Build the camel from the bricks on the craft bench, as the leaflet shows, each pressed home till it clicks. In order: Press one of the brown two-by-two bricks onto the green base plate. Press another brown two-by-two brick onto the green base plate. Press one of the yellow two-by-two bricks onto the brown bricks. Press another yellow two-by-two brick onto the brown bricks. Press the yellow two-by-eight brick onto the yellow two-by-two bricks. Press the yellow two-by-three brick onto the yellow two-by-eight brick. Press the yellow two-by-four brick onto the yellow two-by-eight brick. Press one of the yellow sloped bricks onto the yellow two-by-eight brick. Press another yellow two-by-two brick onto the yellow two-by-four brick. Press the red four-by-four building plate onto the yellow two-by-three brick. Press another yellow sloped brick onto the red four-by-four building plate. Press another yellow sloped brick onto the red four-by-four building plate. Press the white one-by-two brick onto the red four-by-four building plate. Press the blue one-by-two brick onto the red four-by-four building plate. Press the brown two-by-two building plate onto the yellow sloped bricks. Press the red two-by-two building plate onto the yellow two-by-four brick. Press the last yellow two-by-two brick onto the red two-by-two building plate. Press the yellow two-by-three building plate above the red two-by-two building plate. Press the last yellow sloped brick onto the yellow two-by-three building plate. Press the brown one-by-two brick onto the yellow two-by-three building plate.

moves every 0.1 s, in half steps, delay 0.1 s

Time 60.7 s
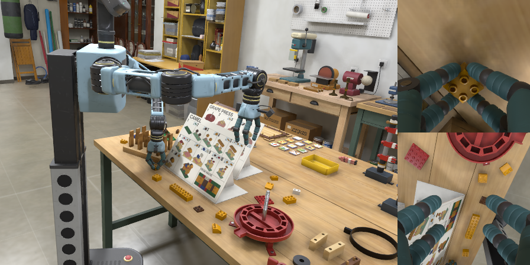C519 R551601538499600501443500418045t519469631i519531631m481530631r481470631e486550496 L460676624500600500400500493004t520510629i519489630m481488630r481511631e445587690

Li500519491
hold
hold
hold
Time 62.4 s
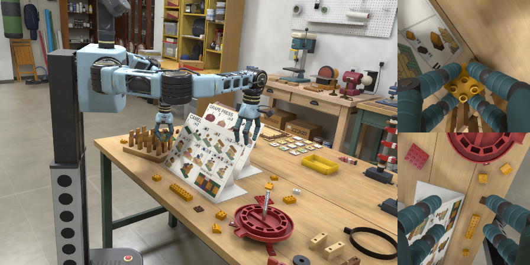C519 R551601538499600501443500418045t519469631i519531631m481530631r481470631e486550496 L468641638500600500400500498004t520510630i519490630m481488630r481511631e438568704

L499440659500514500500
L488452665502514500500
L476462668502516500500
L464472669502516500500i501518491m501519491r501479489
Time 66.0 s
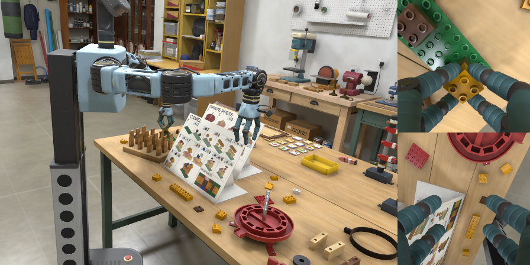C519 R551601538499600500443500418045t519469631i519531631m481530631r481470631e486550496 L458669756500600500406500533006t518511631i519489631m481488630r481511631e417567711

L498516499t500492497i501514494m501516493r501482492
L500518498t500491496i501516493m501518491r501480490
Lt500489495i501518491m501520490r501478489
L498512499i501518491m501520490r501479489
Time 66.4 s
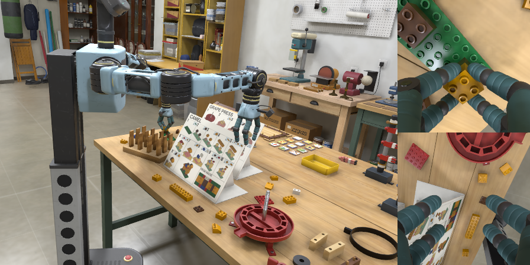C519 R550601538499600501443500418045t519469631i519531631m481530631r481470631e486550497 L458670756500600501406500533005t519511630i519490630m481488630r481511630e418568711

Li501518492m501520491r501479490
L498512499i501517492m501519491r501479490
Lt499490496i501517492m501519491r501479490
Lt499492497i501513494m501515494r501484493
L498506499t500497499i500505498m500505498r500494498
L498502499t500501500i500499500m500499500r500501500
L498500499t500503500i500497500m500497500r500503500
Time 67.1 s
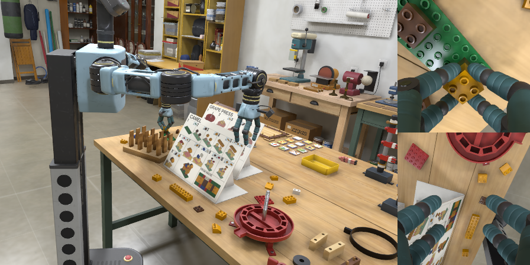C519 R550601538499600501443500418045t519469631i519531631m481530631r481470631e486550497 L458670756500600501406500533006t519511630i519489630m481487630r481512631e418568711

Lt500505500i500495500m500495500r500505500
Lt500518500i500481500m500482500r500518500
L498494499t500521500i500477499m500479500r500522499
L497488497t500514500i500483500m500487500r500516500
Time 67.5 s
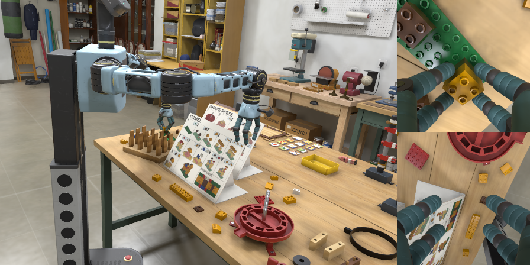C519 R551601538499600500443500418045t519469631i519531631m481530631r481470631e486550497 L458670756500600500406500533028t519523631i519479631m481477630r481521631e417568711

L499478496t500505500i500493500m500495500r500506500
L500456492i500500501m500500501
L502434483500498500500
L507420453500494500500
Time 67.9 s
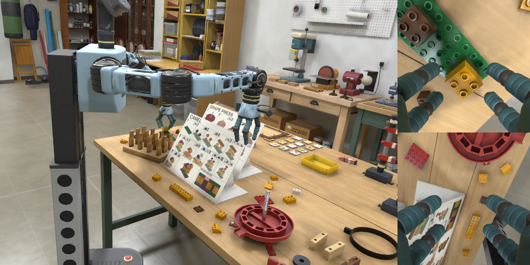C519 R551601538499600500443500418045t519469631i519531631m481530631r481470631e486550496 L459666755500600501406500533048t519532631i519468631m481468631r481532631e416566711

L514418421500488500500
L522424386500482500500
L529430362500476500500
L531432347500470500500
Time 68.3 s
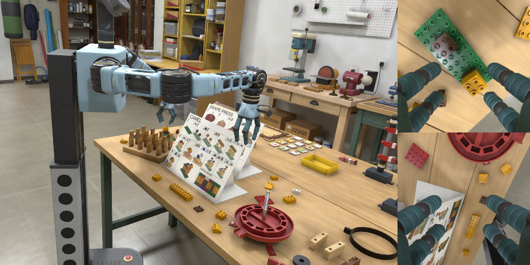C519 R550601538499600500443500418045t519469631i519531631m481530631r481470631e486550496 L461654743500600501404500527047t519532631i519468631m481469631r481532631e404558713

L532432342498468500500
L532430340498466500500
L532432340498468500500
L531438338498470500500
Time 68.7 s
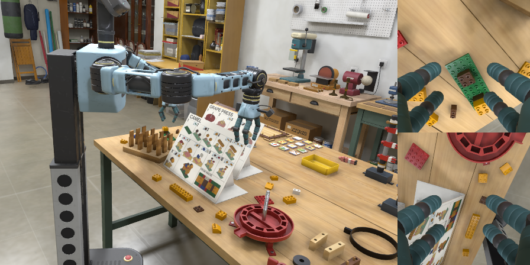C519 R551601538499600500443500418045t519469631i519531631m481530631r481470631e486550497 L467643718500600501400500510047t519532631i519468631m481469631r481532631e397556713

L530448343498474500500
L526470360498480499500
L522492386
L512512421
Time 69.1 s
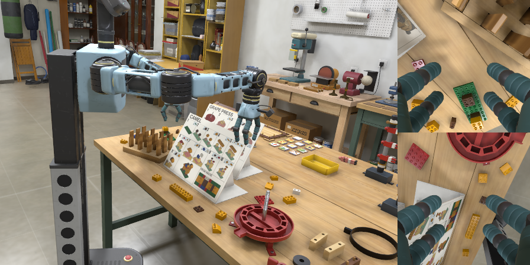C519 R551601538499600500443500418045t519469631i519531631m481530631r481470631e486550497 L472636694500600501400500496047t519532631i519468631m481469631r481532631e401556713

L505520453498498500500
L501516477
hold
hold
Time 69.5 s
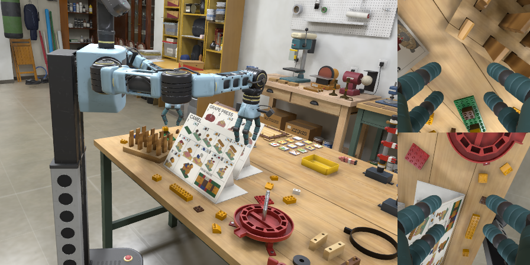C519 R551601538499600501443500418045t519469631i519531631m481530631r481470631e486550496 L473638687500600501400500494047t519532631i519468631m481469631r481532631e406557713

hold
L498500499
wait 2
B500499501
B496493506
B488482515
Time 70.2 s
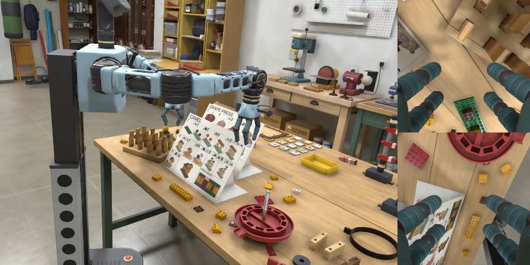C519 R551601538499600500443500418045t519469631i519531631m481530631r481470631e486550496 L473639687500600500400500494047t519532631i519468631m481469631r481532631e406557713

B481469526
B475459535
B472452541
B470449542
